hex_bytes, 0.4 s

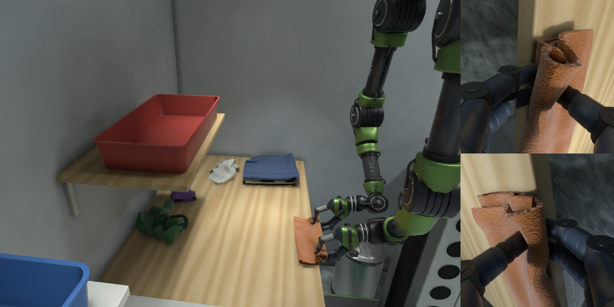R 345 786 1000, -66 75 9, 72 66 -20, 4, tips 0 -14 145, 12 7 147, -12 7 146. L 320 785 833, -67 74 9, -73 -67 11, 5, tips 0 15 145, 12 -6 147, -12 -7 146. Base. Camera 806, 0 43 90, 100 0 0

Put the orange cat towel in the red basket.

7E96FB7457E18077FBFFF8008008008008008008008008008058FE73A83B7FA7FDFFF800800800800800800800800800800800800
